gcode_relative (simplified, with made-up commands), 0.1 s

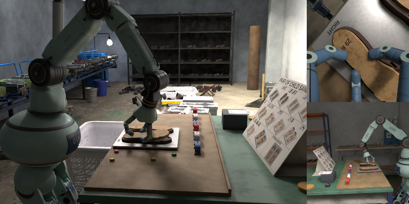R 383 -81 907, -32 22 -92, 93 25 -26, 39, tips 0 -28 133, 26 13 133, -24 9 131. Base. Camera 593 -1249 1299, -12 97 -21, 99 12 -1

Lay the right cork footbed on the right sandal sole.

G91 G1 X0.0 Y0.0 Z0.0 A0.0 B0.0 C0.0 S24.6
M100 (thumb) 0.0 -2.0 0.4
M100 (index) 2.4 1.6 1.1
M100 (middle) -2.9 1.0 1.5
